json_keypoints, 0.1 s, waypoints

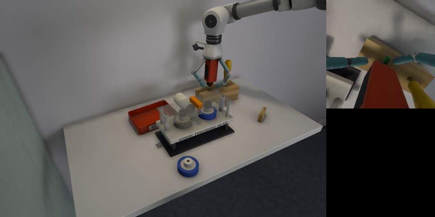R 380 -662 85, -1 0 -100, -74 -68 1, 54, tips 0 -34 178, 29 17 178, -29 17 178. Base. Camera 260 207 586, 31 -75 -58, -94 -35 -4
{"arm": {"points": [381.5, -662.1, 205.0, 407.3, -637.0, 84.6, 352.7, -687.1, 85.3], "thumb": [0.0, -33.8, 177.9], "index": [28.8, 16.6, 178.5], "middle": [-28.8, 16.7, 178.4]}, "base": [0.0, 0.0, 0.000]}

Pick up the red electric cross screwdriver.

{"arm": {"points": [381.6, -661.7, 205.2, 402.2, -641.3, 84.9, 357.8, -682.1, 85.5], "thumb": [0.0, -25.9, 166.9], "index": [22.6, 13.3, 167.3], "middle": [-22.5, 13.3, 167.2]}, "base": [-0.2, -0.1, 0.000]}
